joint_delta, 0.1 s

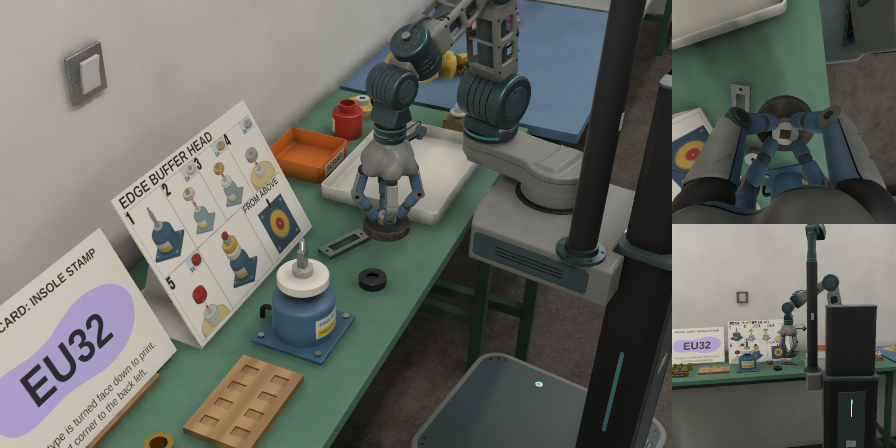R joints 7 -86 4 123 0 53 -51, 285 280 119, 0 1 -100, -63 77 1, 29, tips 0 -22 157, 25 0 157, 0 26 157, -23 0 157. Torso joints 572. Base. Camera -439 1491 1030, 47 -68 -55, -82 -57 0

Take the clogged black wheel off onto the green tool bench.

R529478516580505408530485t500520490i472500484m500470483r529500483 B500500500
